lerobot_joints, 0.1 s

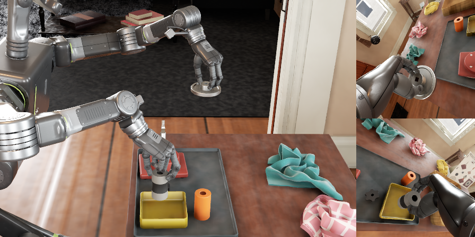R joints 133 62 -120 120 -111 69 -107, 507 -281 142, 0 0 -100, 98 -19 0, 37, tips 15 20 124, 24 72 126, 6 72 125, -10 42 56, -22 42 51. L joints 99 30 -60 75 79 -82 3, 628 121 240, 0 1 -100, -76 64 0, 32, tips 15 -24 124, 24 -71 126, 6 -71 125, -10 -43 56, -22 -41 51. Torso joints 189. Base. Camera 591 -1507 945, -3 89 -46, 100 4 2
{"right_j1.pos": 133.1, "right_j2.pos": 61.8, "right_j3.pos": -119.7, "right_j4.pos": 119.6, "right_j5.pos": -111.4, "right_j6.pos": 69.3, "right_j7.pos": -107.2, "right_grip.pos": 39, "right_thumb_x.pos": 14.8, "right_thumb_y.pos": 19.8, "right_thumb_z.pos": 124.3, "right_index_x.pos": 24.4, "right_index_y.pos": 72.0, "right_index_z.pos": 125.5, "right_middle_x.pos": 6.3, "right_middle_y.pos": 71.9, "right_middle_z.pos": 125.3, "right_ring_x.pos": -10.5, "right_ring_y.pos": 42.3, "right_ring_z.pos": 56.1, "right_little_x.pos": -22.0, "right_little_y.pos": 41.8, "right_little_z.pos": 50.9, "left_j1.pos": 99.1, "left_j2.pos": 29.6, "left_j3.pos": -60.0, "left_j4.pos": 75.3, "left_j5.pos": 79.4, "left_j6.pos": -82.1, "left_j7.pos": 3.0, "left_grip.pos": 33, "left_thumb_x.pos": 14.7, "left_thumb_y.pos": -23.8, "left_thumb_z.pos": 124.1, "left_index_x.pos": 23.7, "left_index_y.pos": -70.6, "left_index_z.pos": 125.5, "left_middle_x.pos": 5.6, "left_middle_y.pos": -70.6, "left_middle_z.pos": 125.3, "left_ring_x.pos": -10.4, "left_ring_y.pos": -43.0, "left_ring_z.pos": 56.1, "left_little_x.pos": -22.0, "left_little_y.pos": -41.5, "left_little_z.pos": 50.6, "t1.pos": 189.0, "forward.pos": 0.0, "left.pos": 0.0, "turn_left.pos": 0.0}

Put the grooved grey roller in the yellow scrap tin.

{"right_j1.pos": 131.3, "right_j2.pos": 62.1, "right_j3.pos": -120.3, "right_j4.pos": 120.2, "right_j5.pos": -113.9, "right_j6.pos": 68.3, "right_j7.pos": -105.9, "right_grip.pos": 23, "right_thumb_x.pos": 16.7, "right_thumb_y.pos": 40.1, "right_thumb_z.pos": 120.0, "right_index_x.pos": 23.0, "right_index_y.pos": 60.8, "right_index_z.pos": 123.2, "right_middle_x.pos": 5.8, "right_middle_y.pos": 62.7, "right_middle_z.pos": 122.8, "right_ring_x.pos": -10.7, "right_ring_y.pos": 42.5, "right_ring_z.pos": 55.9, "right_little_x.pos": -21.5, "right_little_y.pos": 41.3, "right_little_z.pos": 51.3, "left_j1.pos": 99.3, "left_j2.pos": 29.5, "left_j3.pos": -60.0, "left_j4.pos": 75.3, "left_j5.pos": 79.5, "left_j6.pos": -82.3, "left_j7.pos": 3.1, "left_grip.pos": 18, "left_thumb_x.pos": 16.7, "left_thumb_y.pos": -54.7, "left_thumb_z.pos": 113.1, "left_index_x.pos": 22.1, "left_index_y.pos": -53.4, "left_index_z.pos": 121.2, "left_middle_x.pos": 6.0, "left_middle_y.pos": -55.4, "left_middle_z.pos": 119.7, "left_ring_x.pos": -10.7, "left_ring_y.pos": -42.5, "left_ring_z.pos": 55.7, "left_little_x.pos": -21.6, "left_little_y.pos": -41.5, "left_little_z.pos": 50.6, "t1.pos": 189.4, "forward.pos": 0.0, "left.pos": 0.0, "turn_left.pos": 0.0}
